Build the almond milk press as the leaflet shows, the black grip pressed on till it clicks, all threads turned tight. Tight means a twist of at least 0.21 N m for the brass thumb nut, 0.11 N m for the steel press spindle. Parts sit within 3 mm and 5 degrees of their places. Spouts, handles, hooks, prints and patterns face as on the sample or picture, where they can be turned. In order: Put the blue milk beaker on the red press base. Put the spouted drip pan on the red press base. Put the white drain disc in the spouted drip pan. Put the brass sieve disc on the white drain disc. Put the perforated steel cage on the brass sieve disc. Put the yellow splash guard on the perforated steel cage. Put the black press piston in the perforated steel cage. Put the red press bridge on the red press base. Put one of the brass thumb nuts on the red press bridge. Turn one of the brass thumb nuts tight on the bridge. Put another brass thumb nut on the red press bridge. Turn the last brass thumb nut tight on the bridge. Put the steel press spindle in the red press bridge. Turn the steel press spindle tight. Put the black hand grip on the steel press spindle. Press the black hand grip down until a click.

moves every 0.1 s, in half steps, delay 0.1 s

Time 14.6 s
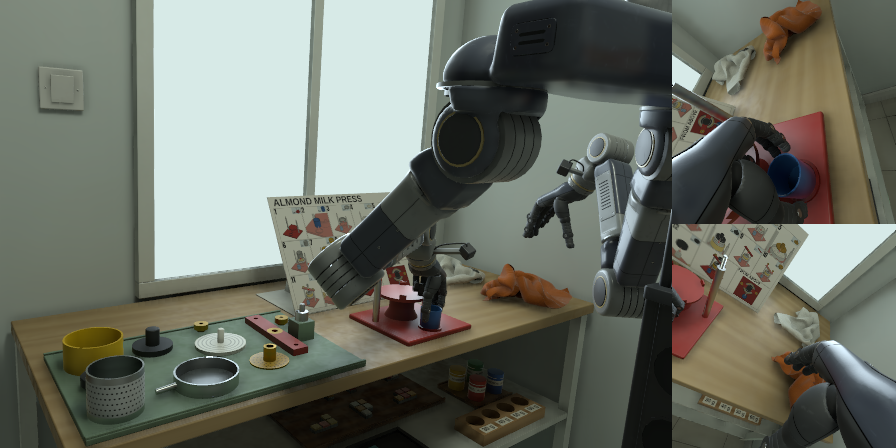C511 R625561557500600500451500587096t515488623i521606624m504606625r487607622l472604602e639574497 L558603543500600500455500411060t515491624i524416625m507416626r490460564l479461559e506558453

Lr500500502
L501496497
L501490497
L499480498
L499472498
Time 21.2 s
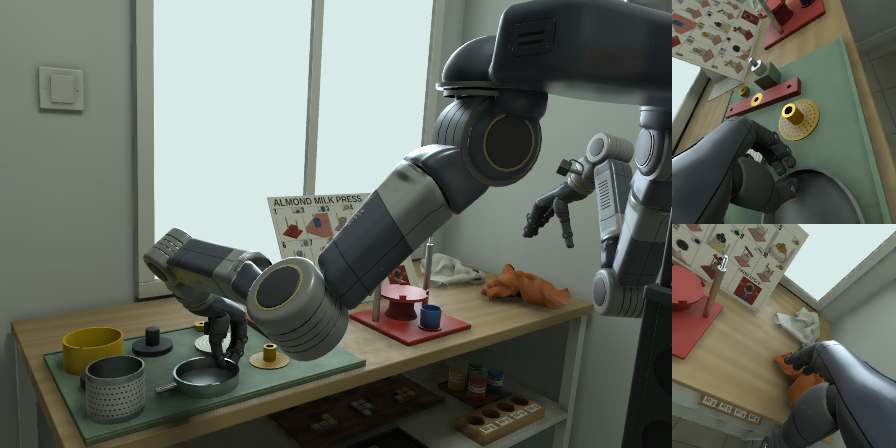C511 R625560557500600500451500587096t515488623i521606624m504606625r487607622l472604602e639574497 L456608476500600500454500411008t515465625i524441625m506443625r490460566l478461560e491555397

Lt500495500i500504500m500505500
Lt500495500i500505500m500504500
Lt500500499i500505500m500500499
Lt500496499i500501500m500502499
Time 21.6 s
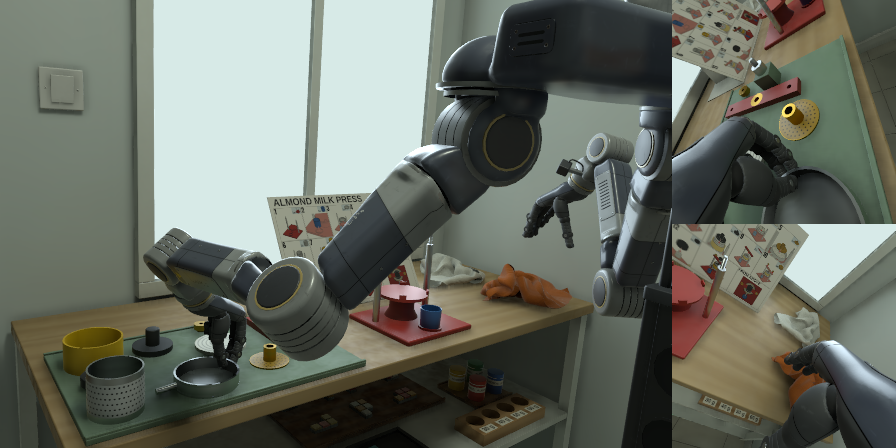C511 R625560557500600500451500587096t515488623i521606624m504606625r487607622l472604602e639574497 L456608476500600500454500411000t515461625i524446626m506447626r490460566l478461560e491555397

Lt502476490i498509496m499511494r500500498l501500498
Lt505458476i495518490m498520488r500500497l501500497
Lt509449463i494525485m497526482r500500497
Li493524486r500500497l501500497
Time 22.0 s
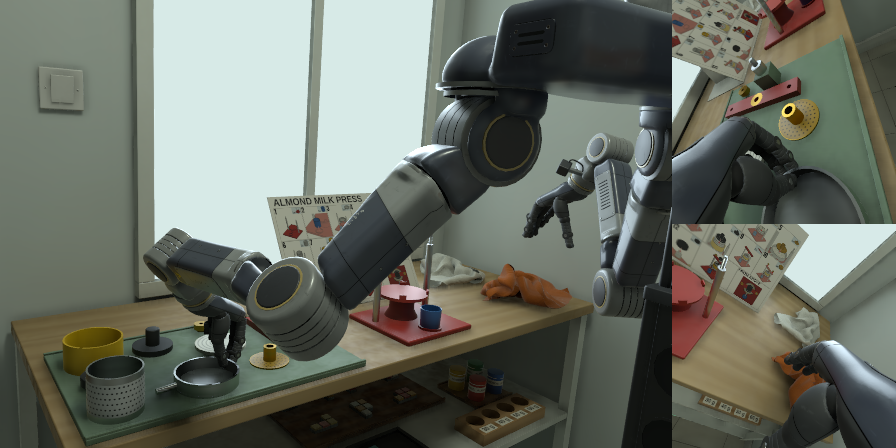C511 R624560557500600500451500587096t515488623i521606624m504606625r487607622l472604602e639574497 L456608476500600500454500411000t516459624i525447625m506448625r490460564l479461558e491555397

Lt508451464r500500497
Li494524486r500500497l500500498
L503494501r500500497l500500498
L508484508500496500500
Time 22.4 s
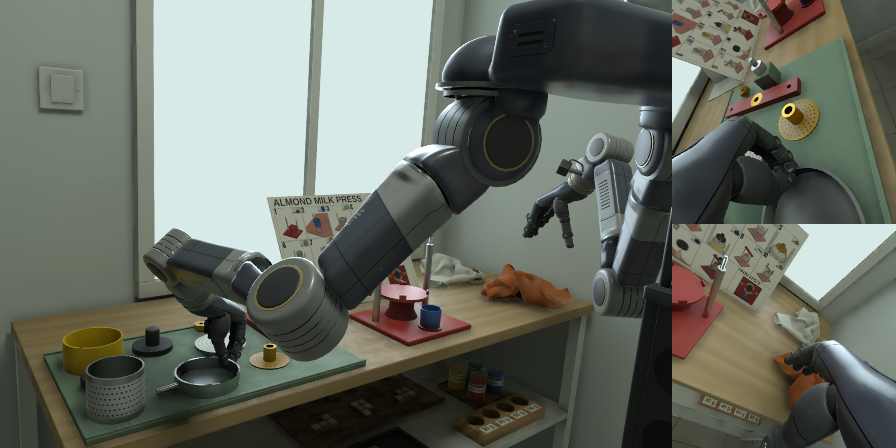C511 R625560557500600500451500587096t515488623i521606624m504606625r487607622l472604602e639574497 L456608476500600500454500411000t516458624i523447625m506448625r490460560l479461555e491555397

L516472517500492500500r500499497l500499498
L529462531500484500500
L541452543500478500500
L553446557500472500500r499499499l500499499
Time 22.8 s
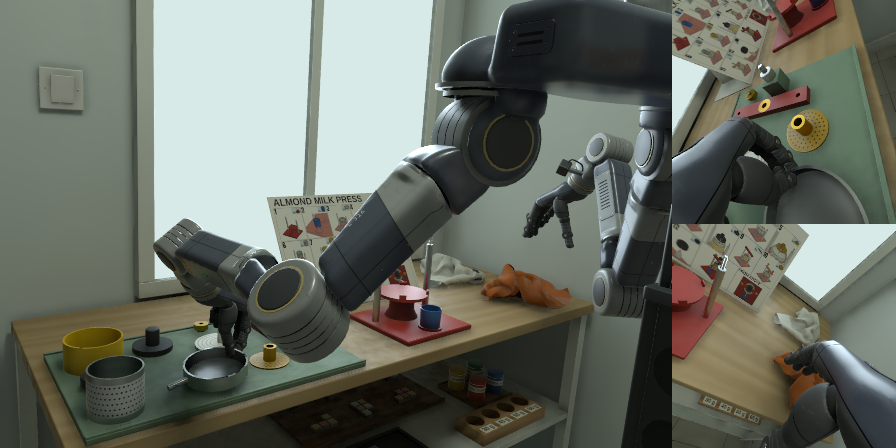C511 R624560557500600500451500587096t515488623i521606624m504606625r487607622l472604602e639574497 L460602481500600500462500407000t516458624i523447625m506448625r490459558l479460553e492556397

L562444567498466501500e499502512
L566444572498464501500e492498521
L564444572500464500500r500499499l500499499e488496532
L564444572500464500500e482494545
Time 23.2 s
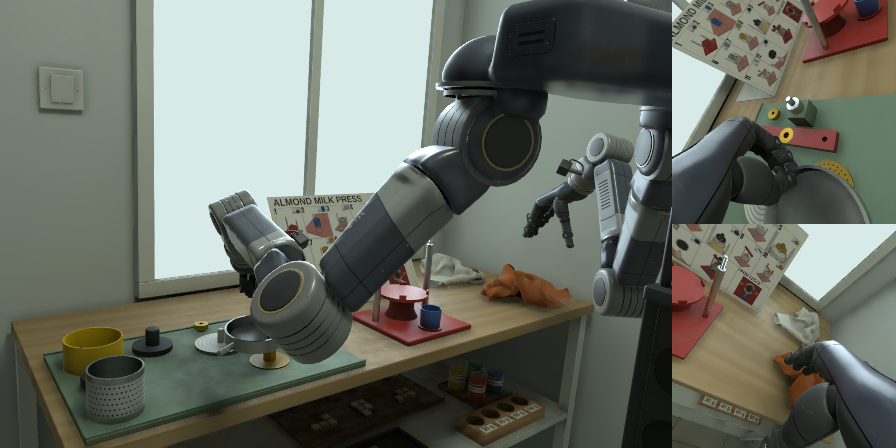C511 R625560557500600500451500587096t515488623i521606624m504606625r487607622l472604602e639574497 L471591494500600500483500401000t516458624i523447625m506448625r490458557l478459552e492557400

L564444570500464500500e479490557
L564444570500464500500e478486571
L564442570500462500500e480480583
L564442570500462500500e480472594
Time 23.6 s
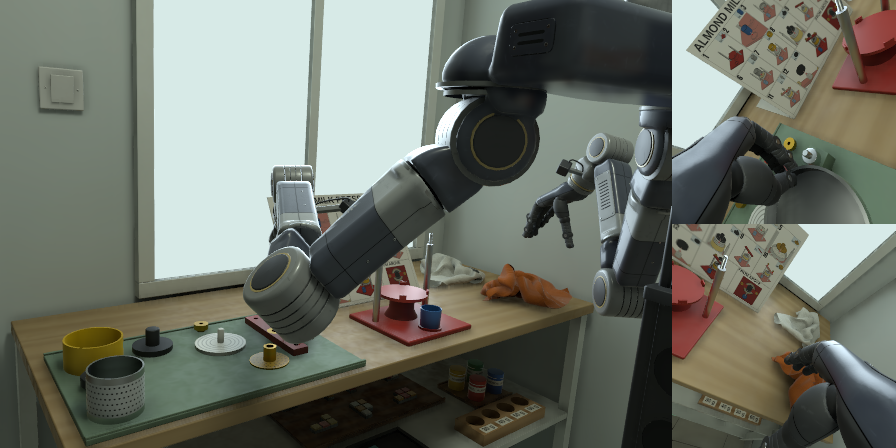C511 R625560557500600500451500587096t515488623i521606624m504606625r487607622l472604602e639574497 L486578513499600500513500401000t516458624i523447625m506448625r490458556l478458551e486553417

L563442569500464500500e485466605
L562440567500464500500e494460612
L560436568500464500500e505452616
L560434568500466500500e514444616
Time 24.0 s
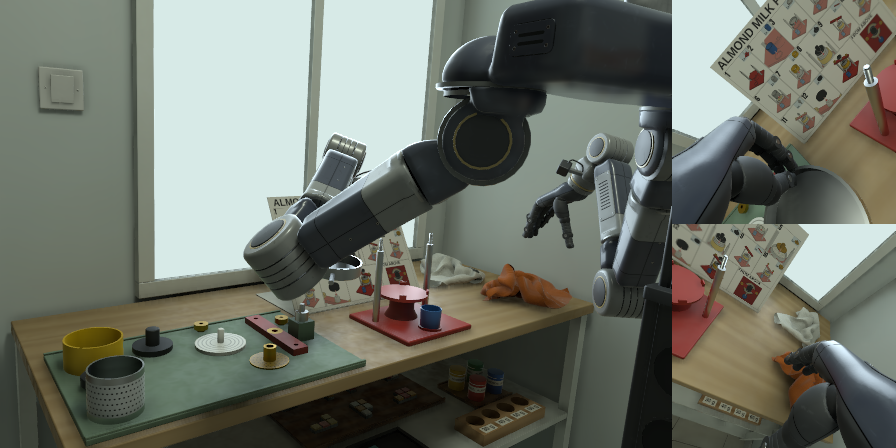C511 R625560557500600500451500587096t515488623i521606624m504606625r487607622l472604602e639574497 L500565528499600500540500408000t516458624i523447625m506448625r490458556l478458551e485544441

L559436566499468498500e528442614
L562440567500466500500e542442611
L563448569500466500500e555442605
L564462570500464500500e568446597
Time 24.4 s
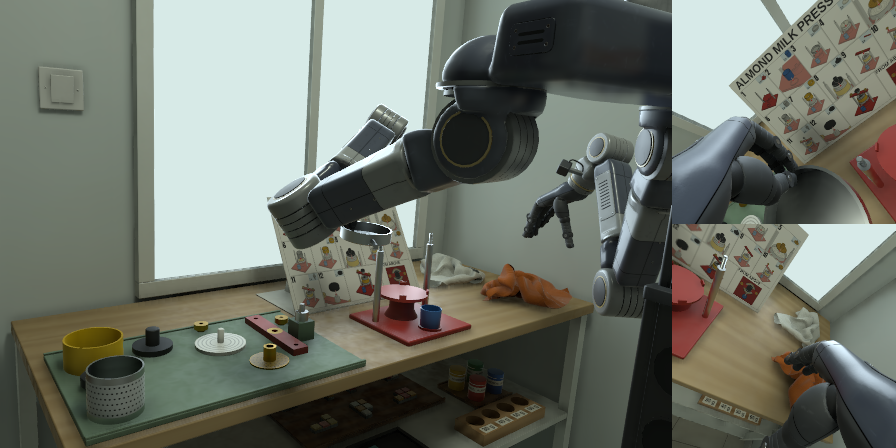C511 R625561557500600500451500587096t515488623i521606624m504606625r487607622l472604602e640574497 L513552544499600500562500422000t516458624i523447625m506448625r490458556l478458551e493532465

L565478570500464500500e581454585
L558504562500468500500e582470567
L549530553502472499500e575486548
L537560539502476499500e561504530
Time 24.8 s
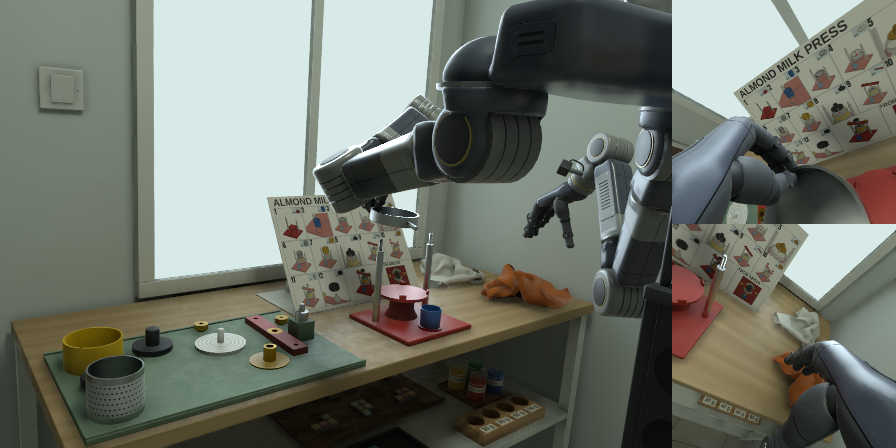C511 R625561558500600500451500587096t515488623i521606624m504606625r487607622l472604602e640574497 L526550559500600499580500440000t516458624i523447625m506448625r490458556l478458551e511524481

L525582526500480500500
L514596516500486500500
L508600509502490499500
L506594504502492499500
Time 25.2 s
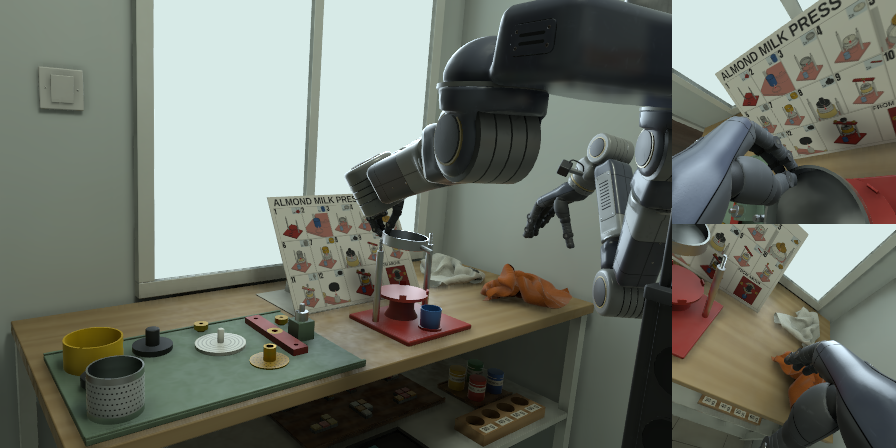C511 R625561558500600500451500587096t515488623i521606624m504606625r487607622l472604602e640574497 L531569566500600499588500452000t516458624i523447625m506448625r490458556l478458551e520531483

L504582500500494500500
L502562499t507451464m497524483r500499500
L499544498
L501522497502500499500
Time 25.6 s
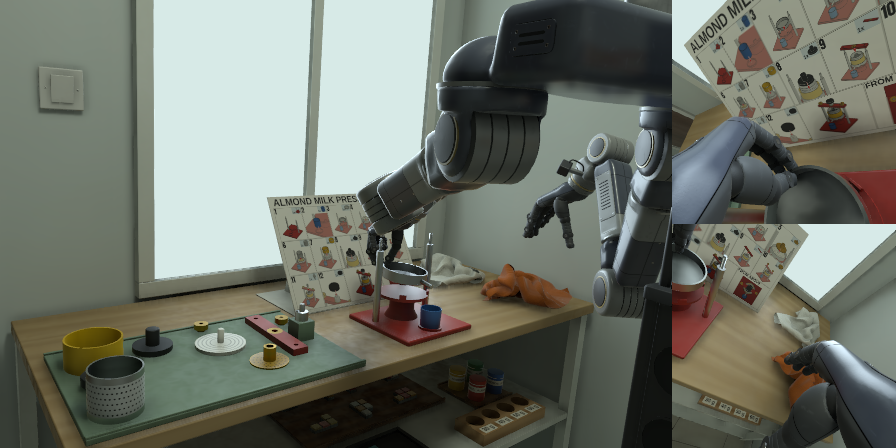C511 R625561558500600500451500587096t515488623i521606624m504606625r487607622l472604602e640574497 L532586566499600499589500455000t516458624i523447625m506448625r490457556l478458551e524536482

hold
L498496496
hold
hold
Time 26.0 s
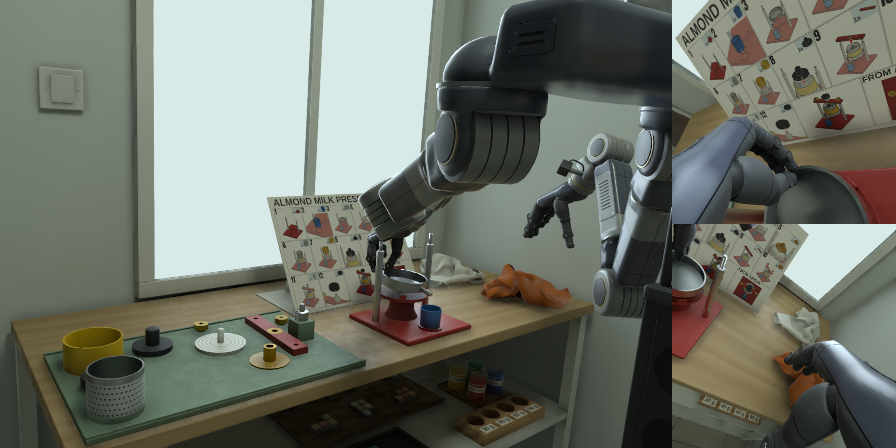C511 R625561557500600500451500587096t515488623i521606624m504606625r487607622l472604602e640574497 L532588566499600500590500455000t516458624i523447625m506448625r490457556l478458551e524537482

hold
hold
L498496495
Le495492502
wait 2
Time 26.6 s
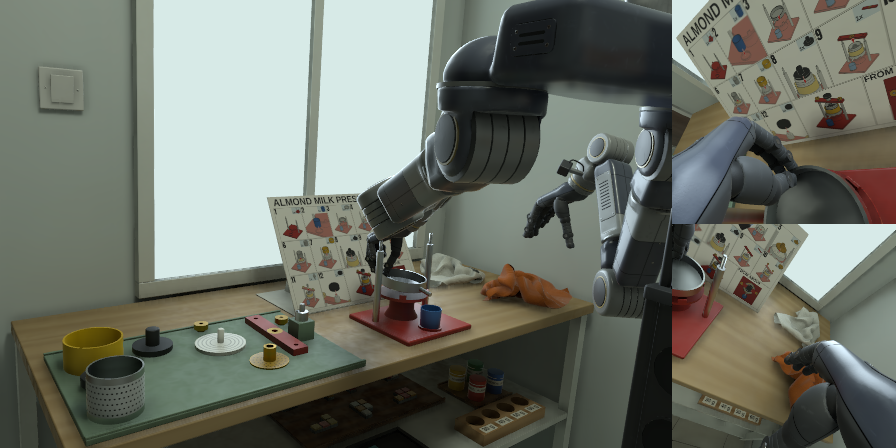C511 R625561558500600500451500587096t515488623i521606624m504606625r487607622l472604602e640574497 L532588566499600500589500455000t516458624i523447625m506448625r490457556l478458551e524536482

hold
L497504499500506496500
L496512500499512494500
L495516498498512495500
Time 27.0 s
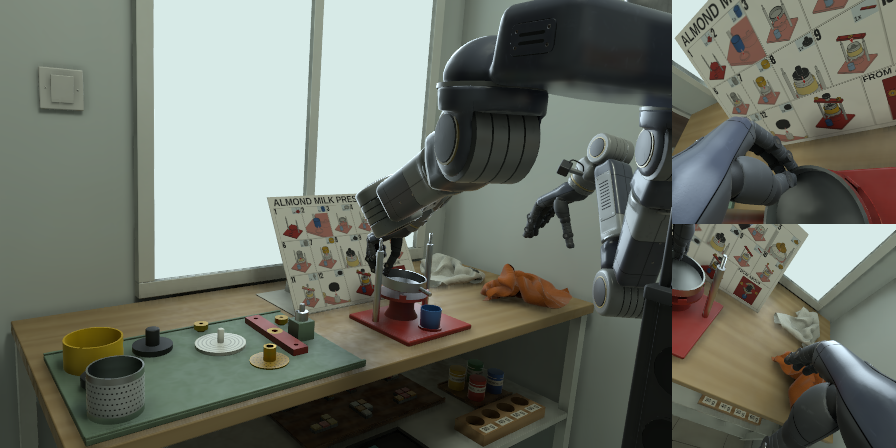C511 R625561558500600500451500587096t515488623i521606624m504606625r487607622l472604602e640574497 L532589566501600500588499453000t516458624i523447625m506448625r490457556l478458551e522537481

L497516497498508496500
L499514498
L497512497t506451464m497523484
hold
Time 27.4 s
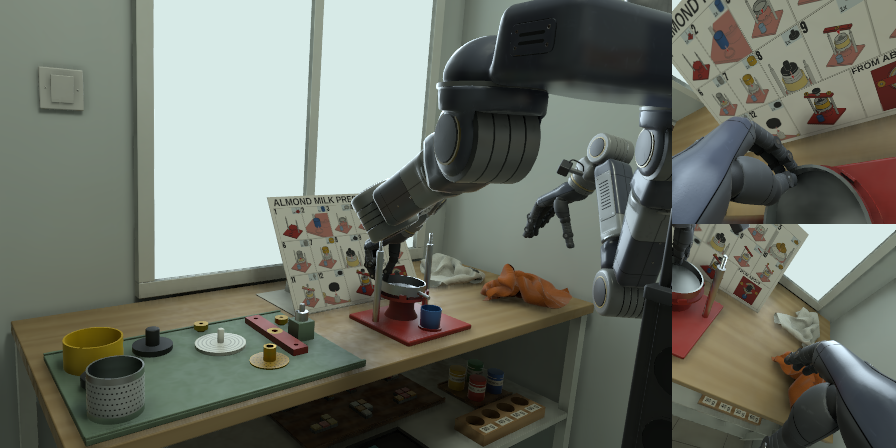C511 R625561557500600500451500587096t515488623i521606624m504606625r487607622l472604602e640574497 L532592566503600499586497448000t516458624i523447625m506449625r490457556l478458551e522538480

L497502497
hold
hold
L497504497t504460476i496519490m498518490
Lt501485494i499507497m499506497
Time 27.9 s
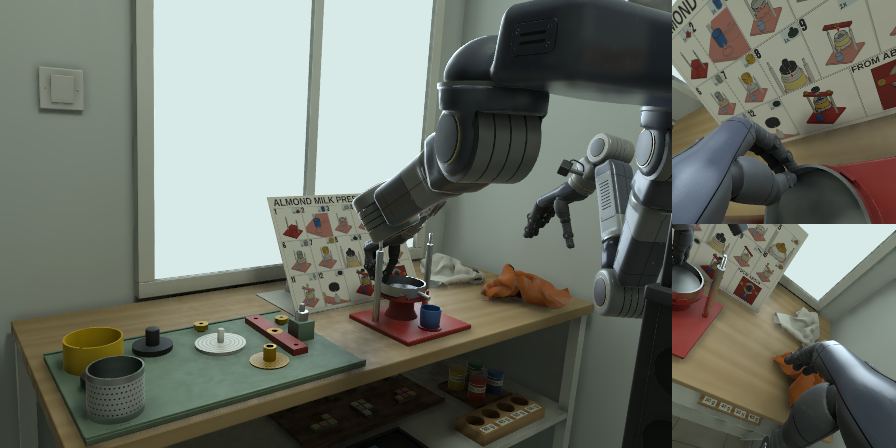C511 R625561557500600500451500587096t515488623i521606624m504606625r487607622l472604602e639574497 L532593567503600499586497448000t515459624i523447625m506449624r490457556l478458551e522538480

Lt500501500i500499500m500499500
Lt500502500i500498500m500498500
L498502496t500502499i500497500m501496500
Lt500502499i500496500m500494501
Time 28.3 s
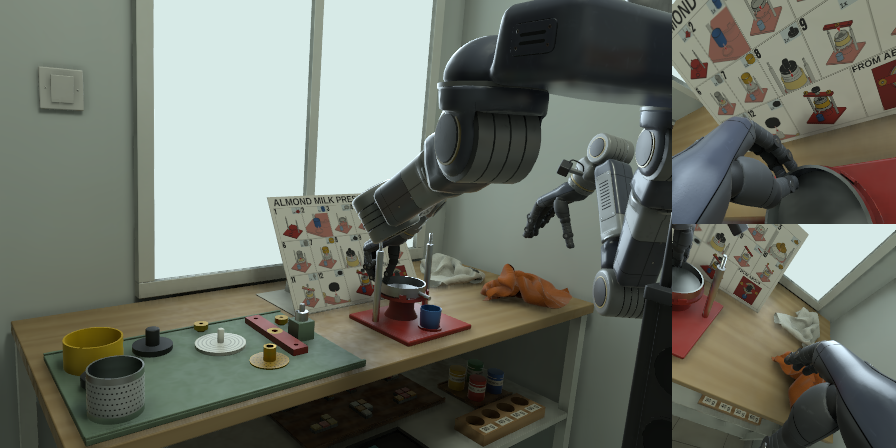C511 R625561558500600500451500587096t515488623i521606624m504606625r487607622l472604602e639574497 L531593567503600499586497448001t516463625i523445625m506448623r490457556l478458551e522538480

Lt499511499i500488500m500485501r500502503l501502502
Lt499511500i500491500m500483502r500501503l500501503
Lt500507500m500491501r500502506l500502506
Lm500499501r500501505l500500504
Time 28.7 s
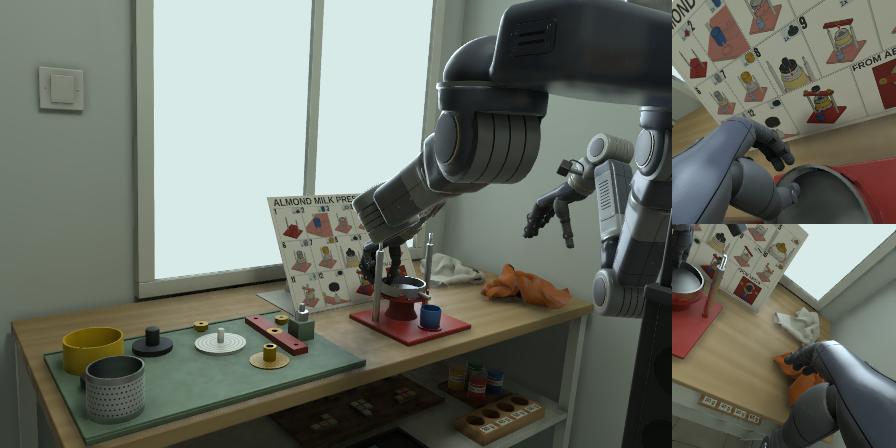C511 R625561558500600500451500587096t515488623i521606624m504606625r487607622l472604602e639574497 L531593567503600499586497448024t515473624i523435625m506432625r490459560l478460555e522538480

Lt500499500r500500504
Lm500502500r500500502l501500502
Lr500500502l500500502
hold
Lr500500502l500500501
L498496496
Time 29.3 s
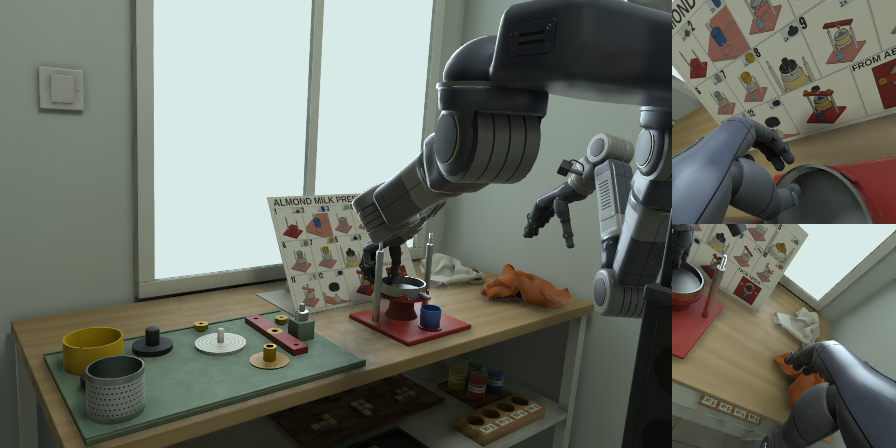C511 R625561558500600500451500587096t515488623i521606624m504606625r487607622l472604602e640574497 L531593567503600499586497448022t515472624i523435625m506435625r490459565l478460559e522538480

L498494496
L503486497l501501500
L510474493
L528468484
